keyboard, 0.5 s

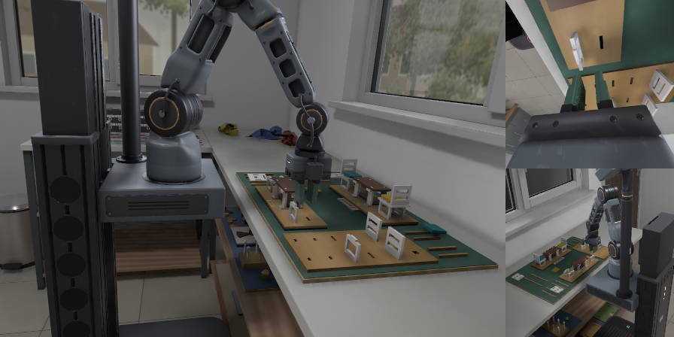R 143 277 805, 1 100 1, 98 -1 22, 19. Base. Camera 372, 2 26 97, 100 -6 0

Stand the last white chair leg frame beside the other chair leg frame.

> d55 r2 s93
